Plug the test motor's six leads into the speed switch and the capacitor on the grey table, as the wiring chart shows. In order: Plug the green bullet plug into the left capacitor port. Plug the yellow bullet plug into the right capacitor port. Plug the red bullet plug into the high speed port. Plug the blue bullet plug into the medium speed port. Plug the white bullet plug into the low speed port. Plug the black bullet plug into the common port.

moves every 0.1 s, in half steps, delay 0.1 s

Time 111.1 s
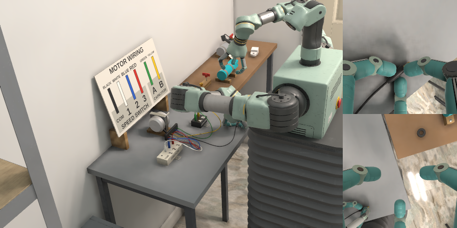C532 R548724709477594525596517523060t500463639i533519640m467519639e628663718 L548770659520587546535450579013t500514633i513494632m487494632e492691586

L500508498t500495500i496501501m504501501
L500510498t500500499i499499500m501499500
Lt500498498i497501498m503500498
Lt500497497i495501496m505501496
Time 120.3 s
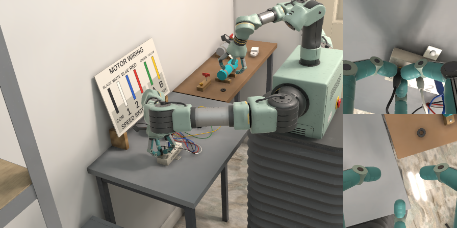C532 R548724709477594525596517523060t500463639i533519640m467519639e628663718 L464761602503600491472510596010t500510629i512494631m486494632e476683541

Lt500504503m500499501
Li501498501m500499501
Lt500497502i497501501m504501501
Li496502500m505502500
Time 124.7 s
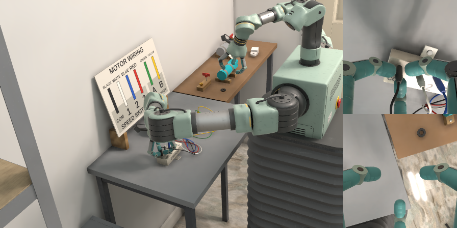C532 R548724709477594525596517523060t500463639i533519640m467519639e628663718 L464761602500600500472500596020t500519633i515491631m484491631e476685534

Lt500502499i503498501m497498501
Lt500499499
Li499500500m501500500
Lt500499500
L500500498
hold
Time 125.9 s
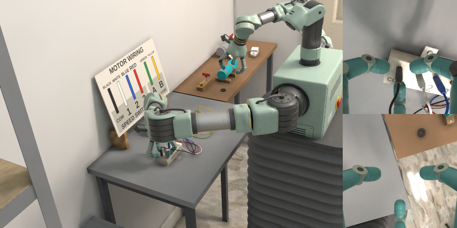C532 R548724709477594525596517523060t500463639i533519640m467519639e628663718 L464762602500600500472500596030t500523633i520488633m480488633e476685535

L491450531502500502500
L490442541508500511500
L489432545517500523500
L492416527521500532500
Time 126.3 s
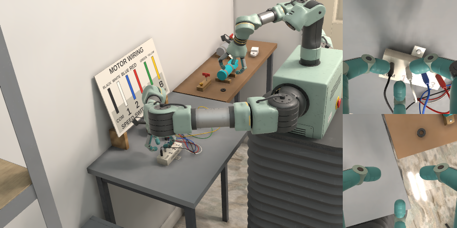C532 R548724709477594525596517523060t500463639i533519640m467519639e628663718 L462755607498600501472498596030t500523633i520488633m480488633e476681538

L492402501521500536500t500501500i501500500m499500500
L496396461514500530500
L497402425505500523500t500504500i504498500m496498500
L500420395498498514500t500504500
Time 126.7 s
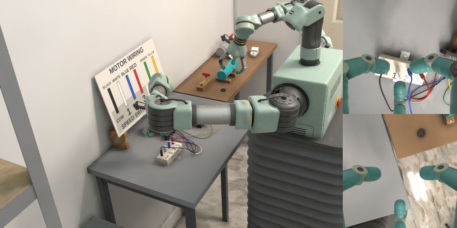C532 R548724709477594525596517523060t500463639i533519640m467519639e628663718 L460740609480597512474483595031t500524633i520488633m480488633e476673532

L501440377496498510500m497498500
L500458366495498507500t500505500i504497500m495497500
L501470363495500507500t500503500i503499500m497498500
L501476363495500507500t500506504i506497504m494496504
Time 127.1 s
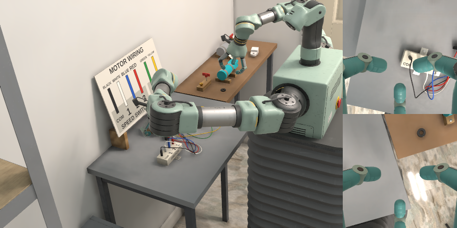C532 R548724709477594525596517523060t500463639i533519640m467519639e628663718 L460728591472595511474481595041t500528633i524486633m475486633e480666514

L502478367497500508500
L502480379497498508500t500506505i506496506m494497506
L502484397495498505500
L502490434
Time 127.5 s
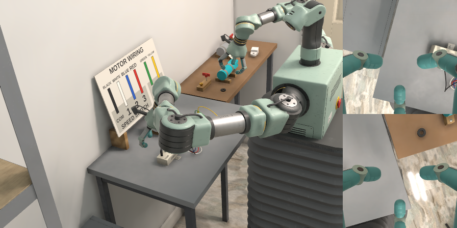C532 R548724709477594525596517523060t500463639i533519640m467519639e628663718 L460725569468594509475482595055t500535637i531482637m469482637e487667493

hold
hold
hold
L502496500t500501501
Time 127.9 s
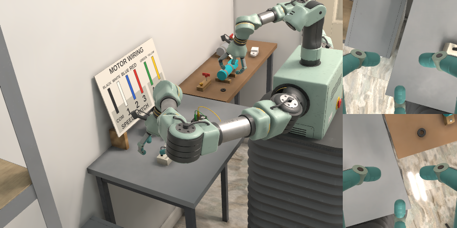C532 R548724709477594525596517523060t500463639i533519640m467519639e628663718 L459724560467594508475483595060t500537639i533481640m467481640e491668486

hold
hold
hold
L502496500
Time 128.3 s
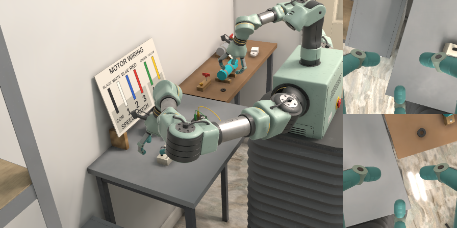C532 R548724709477594525596517523060t500463639i533519640m467519639e628663718 L459724560467594507475483595061t500538640i533481640m467481640e491667486

hold
hold
hold
hold
hold
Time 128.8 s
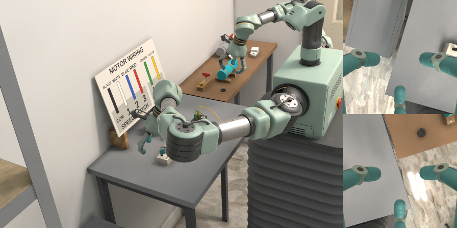C532 R548724709477594525596517523060t500463639i533519640m467519639e628663718 L459724560467594507475484595061t500538640i533481640m467481640e491667486

hold
hold
hold
hold
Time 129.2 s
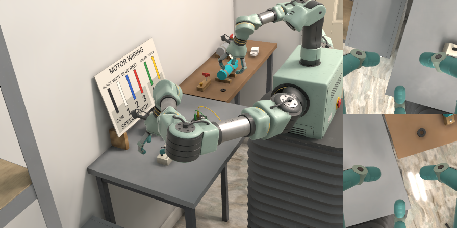C532 R548724709477594525596517523060t500463639i533519640m467519639e628663718 L459724560467594507475483595061t500538640i533481640m467481640e491667486

done
